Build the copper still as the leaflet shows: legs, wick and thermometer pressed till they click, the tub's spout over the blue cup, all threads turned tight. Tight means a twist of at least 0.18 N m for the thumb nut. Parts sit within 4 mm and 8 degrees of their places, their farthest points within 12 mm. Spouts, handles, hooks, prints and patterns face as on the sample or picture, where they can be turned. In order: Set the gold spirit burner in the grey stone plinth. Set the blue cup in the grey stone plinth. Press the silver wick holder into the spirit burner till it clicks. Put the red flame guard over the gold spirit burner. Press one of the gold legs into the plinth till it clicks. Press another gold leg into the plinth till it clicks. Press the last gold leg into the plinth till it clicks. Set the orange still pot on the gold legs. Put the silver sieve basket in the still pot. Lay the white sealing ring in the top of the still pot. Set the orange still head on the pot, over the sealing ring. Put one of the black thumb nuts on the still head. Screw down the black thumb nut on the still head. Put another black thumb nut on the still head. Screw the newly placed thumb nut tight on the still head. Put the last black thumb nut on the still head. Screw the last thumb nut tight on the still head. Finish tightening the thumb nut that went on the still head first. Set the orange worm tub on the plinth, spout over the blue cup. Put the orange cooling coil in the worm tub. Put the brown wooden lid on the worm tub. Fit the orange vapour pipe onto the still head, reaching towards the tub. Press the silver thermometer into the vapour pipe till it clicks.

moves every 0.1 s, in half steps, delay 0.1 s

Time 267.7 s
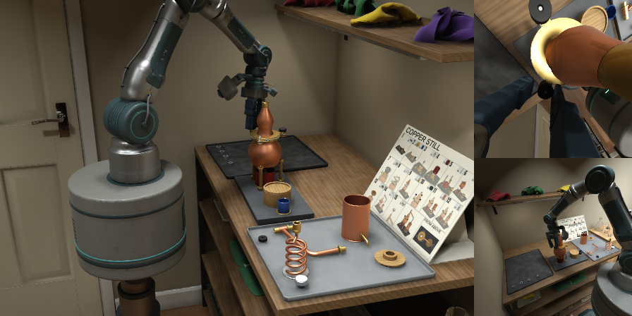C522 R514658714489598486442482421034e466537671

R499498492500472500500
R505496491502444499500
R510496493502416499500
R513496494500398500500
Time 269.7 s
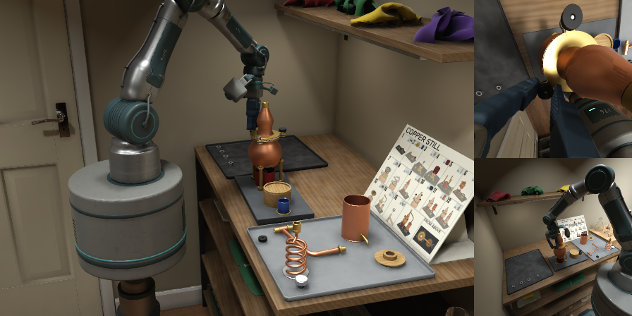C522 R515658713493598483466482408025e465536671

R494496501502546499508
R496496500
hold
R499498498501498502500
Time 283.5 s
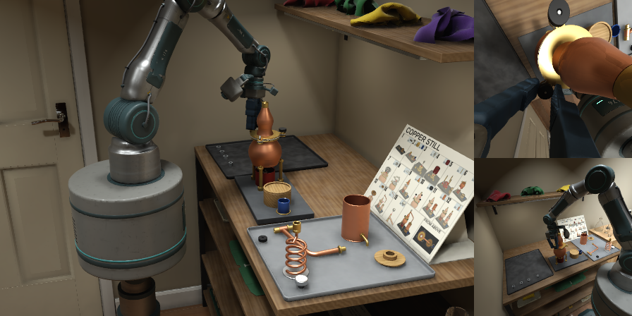C522 R514658713490598485448482416026e465537670

R496496500500518500500
hold
hold
R498498496
R497498493500494500500
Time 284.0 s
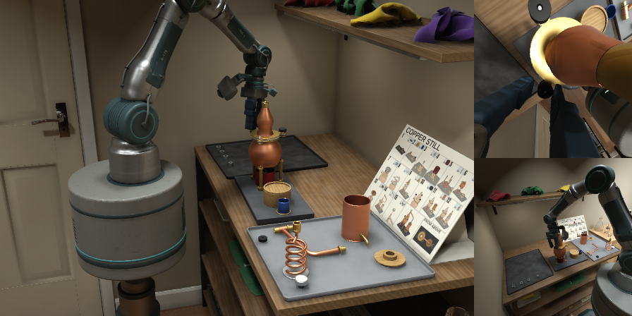C522 R514658713489598486442482421034e466537670

R499498492500472500500
R503498492502444499500
R510496493502416499500
R515496493499398498500
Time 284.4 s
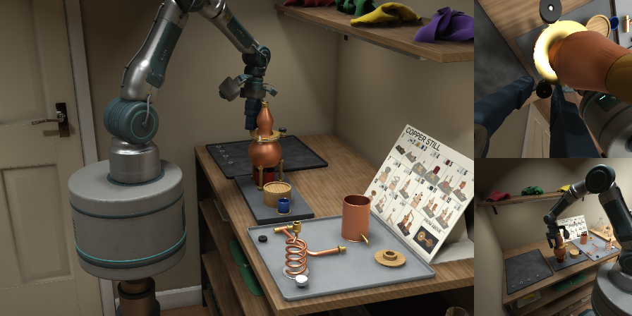C522 R514658713493598484465482408034e464536670

R516498497499390498500
R514498502499390498500
R512496503499404498500
R508496503499424498500
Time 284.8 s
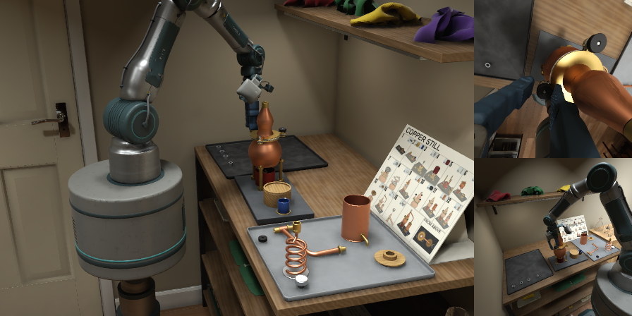C522 R518658713504598483531482407034e462535670

R504498500500456500500
hold
hold
hold
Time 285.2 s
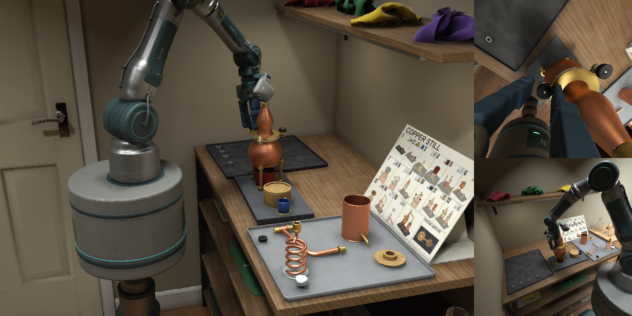C522 R519658713510598485563482424034e461534669

R496496500502500499483
R495496502
hold
R496498500500506500500
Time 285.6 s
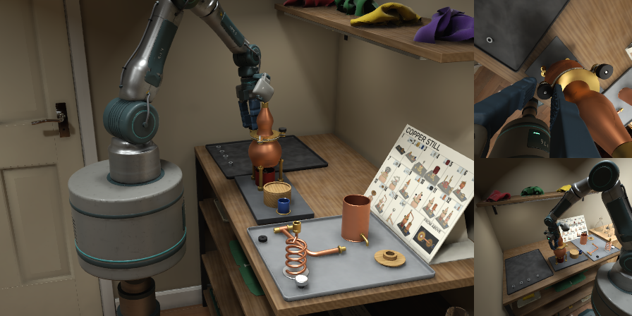C522 R519658714510598486562482424025e461534669

R494498496500528500500
R491498495500556500500
R487498495500586500490
R485498496501604502500
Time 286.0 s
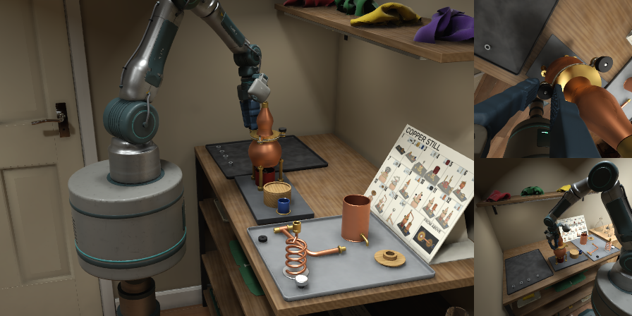C522 R518658713507598483540482410025e462535670

R483498497501612502500
R482496499501612502500
R484496503501598502500
R488496503501576502510
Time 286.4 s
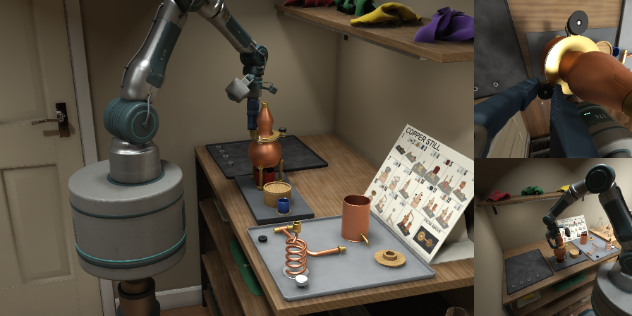C522 R515658713493598483465482408025e465537671

R492496501503544501509
hold
hold
R499498498500500500500
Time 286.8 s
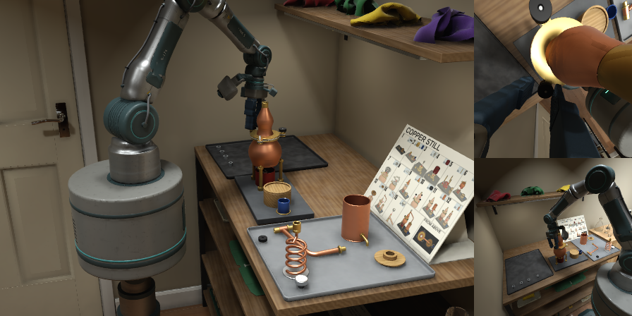C522 R514658714489598486442482420034e465536670

R498498495
R497498493500496500500
R500498491500470500500
R506498493500440500500
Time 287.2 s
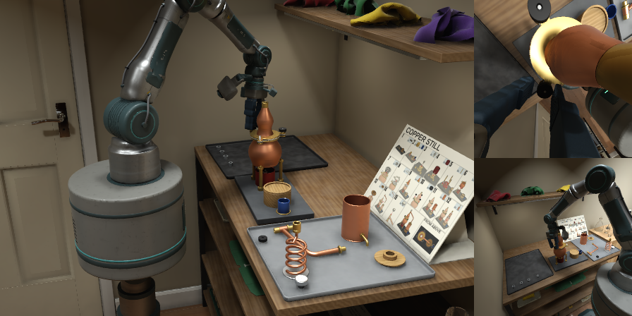C522 R514658713489598486444482419034e465536670

R511498495500410500500
R515496495501392497500
R516496497501384497500
R513496501499386498500
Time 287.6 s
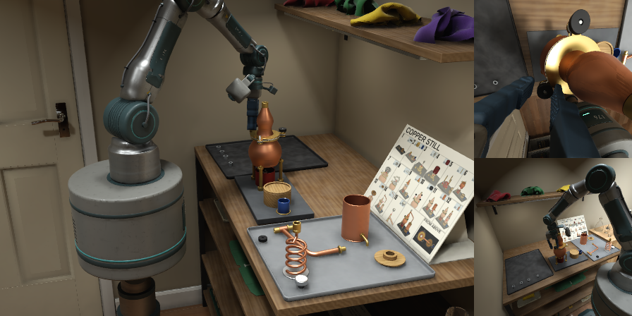C522 R516658712500598483506483402034e463535670

R512498503499400498500
R509498505499420498500
R505496502501454497500
hold
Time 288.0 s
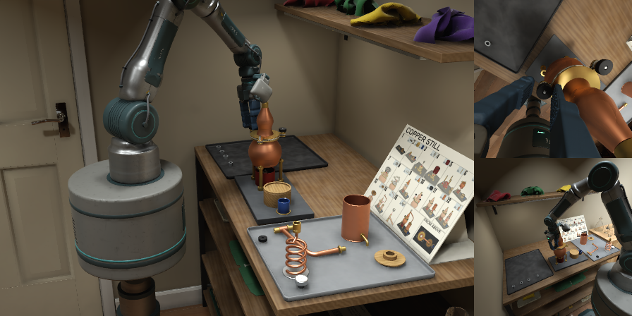C522 R519658714511598486565482426034e460534669

hold
hold
R496498500500500500480
R494498501
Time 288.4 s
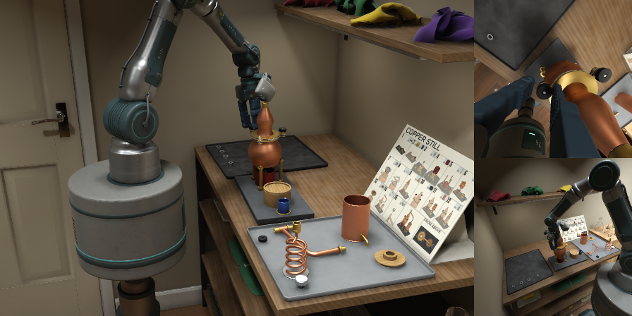C522 R519658714512598486567482428034e460534669

hold
R495498498500504500500
R494498496501520502500
R493498494501538502500
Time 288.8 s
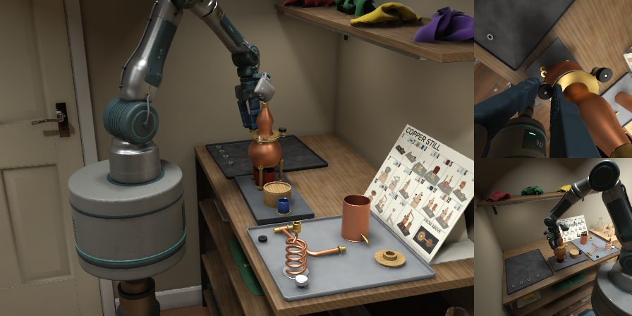C522 R519658714512598486566481427025e460534669

R491498495501556502500
R489498494501566502500
R489498496501564502500
R492498497500552500500
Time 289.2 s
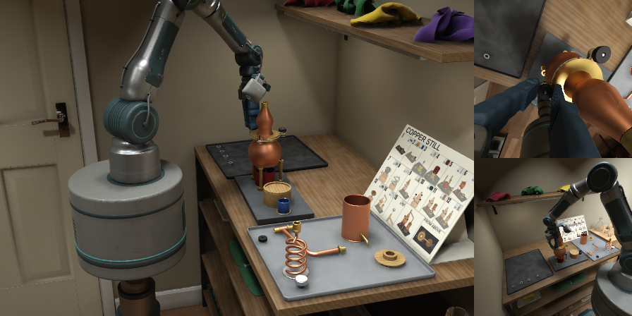C522 R517658713504598482528482406025e462535671

R493498499500532500500
R495498498
hold
hold
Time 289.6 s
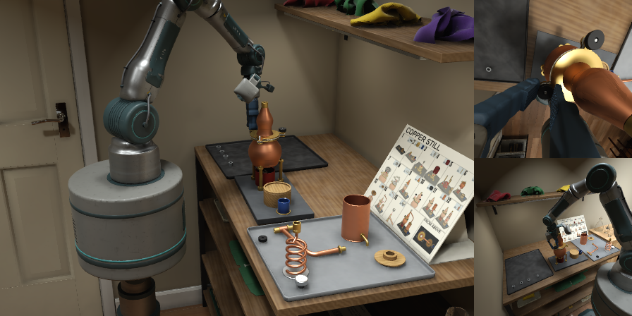C522 R517658713502598482515482403025e463536671

R496498500503514501500
R493498499503528501500
R493498499500536500500
R491498500500536500500
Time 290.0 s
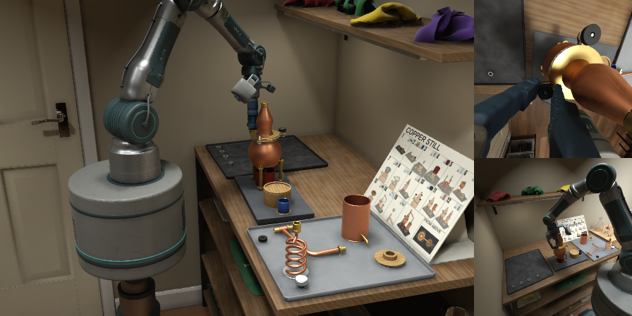C522 R516658713500598482503482402025e463536671

R491498500500536500500
R491498500503538501500
R492498501501538502500
R492498501501536502500
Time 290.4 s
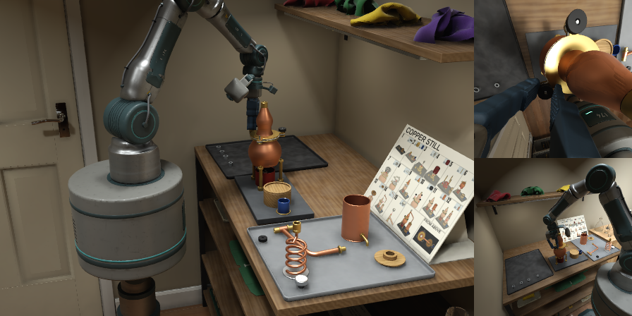C522 R515658713495598483475482405025e464536671

R492498501500536500500
R492498501500538500500
R492498501500538500500
R494498501501534502500
